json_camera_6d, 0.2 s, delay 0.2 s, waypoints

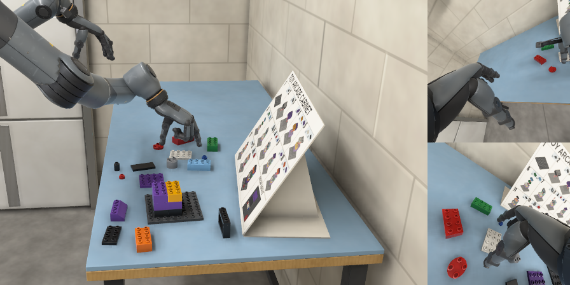R -97 -1 1469, -2 90 43, 99 8 -13, 63, tips 17 -7 123, 29 101 125, 6 44 75, -13 40 66. L -369 -257 1534, -2 92 39, -79 22 -57, 96, tips 17 13 122, 29 -106 123, 6 -107 125, -18 -107 121. Base. Camera 617, 2 -92 -39
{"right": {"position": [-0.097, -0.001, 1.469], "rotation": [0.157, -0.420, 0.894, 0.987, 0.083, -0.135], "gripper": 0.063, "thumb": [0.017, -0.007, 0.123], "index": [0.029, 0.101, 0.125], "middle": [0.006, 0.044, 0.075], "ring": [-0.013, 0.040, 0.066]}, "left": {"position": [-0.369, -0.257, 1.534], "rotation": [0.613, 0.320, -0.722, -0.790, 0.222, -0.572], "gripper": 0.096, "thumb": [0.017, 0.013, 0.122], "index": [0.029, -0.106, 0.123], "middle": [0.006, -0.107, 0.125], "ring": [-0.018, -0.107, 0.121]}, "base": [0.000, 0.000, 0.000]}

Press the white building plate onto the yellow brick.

{"right": {"position": [-0.096, 0.014, 1.475], "rotation": [0.160, -0.496, 0.854, 0.987, 0.098, -0.128], "gripper": 0.052, "thumb": [0.017, -0.001, 0.124], "index": [0.028, 0.090, 0.125], "middle": [0.006, 0.044, 0.075], "ring": [-0.013, 0.041, 0.065]}, "left": {"position": [-0.369, -0.257, 1.534], "rotation": [0.613, 0.320, -0.722, -0.790, 0.223, -0.572], "gripper": 0.096, "thumb": [0.017, 0.013, 0.122], "index": [0.029, -0.106, 0.123], "middle": [0.006, -0.107, 0.125], "ring": [-0.018, -0.107, 0.121]}, "base": [0.000, 0.000, 0.001]}
